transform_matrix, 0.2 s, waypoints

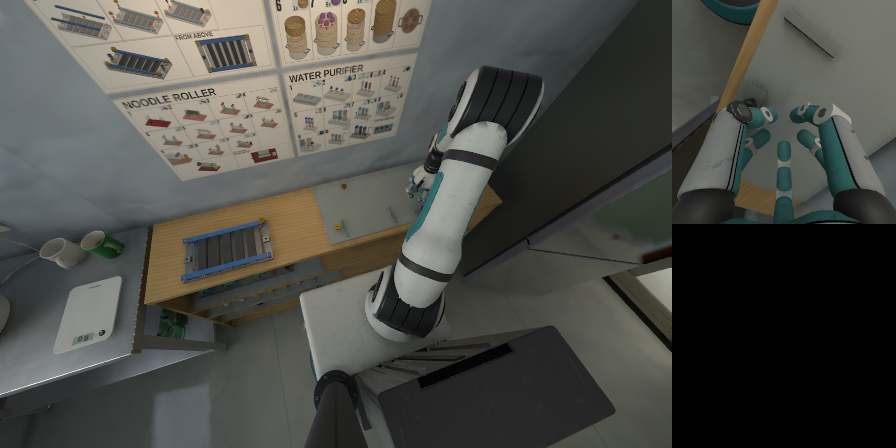R 467 -339 885, 0 1 -100, 93 -36 0, 36, tips 0 -26 147, 24 -8 147, 15 21 146, -15 21 146, -25 -8 147. Base. Camera 7 165 1631, 49 -15 -86, -30 -96 0
matrix: 0.365 0.931 0.001 0.467 0.931 -0.365 0.007 -0.339 0.007 -0.002 -1.000 0.885; gripper: 0.036; thumb: 0.000 -0.026 0.147; index: 0.024 -0.008 0.147; middle: 0.015 0.021 0.146; ring: -0.015 0.021 0.146; little: -0.025 -0.008 0.147
base: 0.000 0.000 0.000

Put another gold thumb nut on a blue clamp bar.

matrix: 0.189 0.982 -0.003 0.458 0.982 -0.189 0.000 -0.410 -0.001 -0.003 -1.000 0.884; gripper: 0.035; thumb: 0.000 -0.026 0.146; index: 0.025 -0.007 0.146; middle: 0.015 0.022 0.146; ring: -0.015 0.020 0.146
